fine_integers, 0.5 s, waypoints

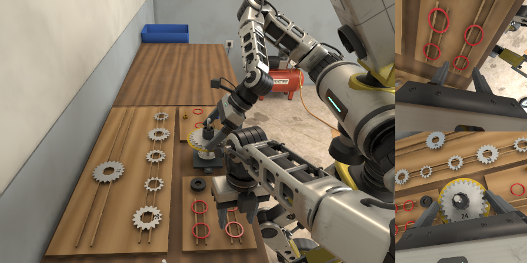R 414 -67 100, 60 4 -80, 8 -100 1, 110. L 350 203 58, 0 0 -100, -97 -26 0, 55. Base. Camera 428 584 554, 2 -82 -57, -100 -4 1
41436,-6653,10019,-29572,-1156,-9960,10991,34993,20295,5757,-24875,19157,19,5478,0,0,0

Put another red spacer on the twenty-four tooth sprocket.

41474,-6756,14276,-29570,-1147,-9959,10991,34984,20284,2948,-24864,19162,2,3078,5,2,-2
